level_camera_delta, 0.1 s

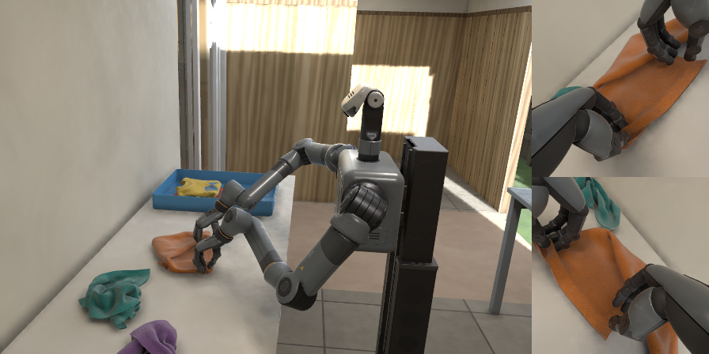R -200 775 1598, -1 100 0, -94 -1 -34, 14, tips 17 32 123, 25 62 125, 6 62 125, -14 62 121. L -177 784 1434, 0 100 0, 98 0 -20, 0, tips 19 -43 120, 25 -61 124, 6 -59 124, -13 -55 121. Base. Camera 1605, 1 30 95, 100 -3 0

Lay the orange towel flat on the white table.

R498501499500500500507t500497500i500503500m500503500r500503500 L499503500500500500500t502477489i498519492m500508496r500499500 B500500500
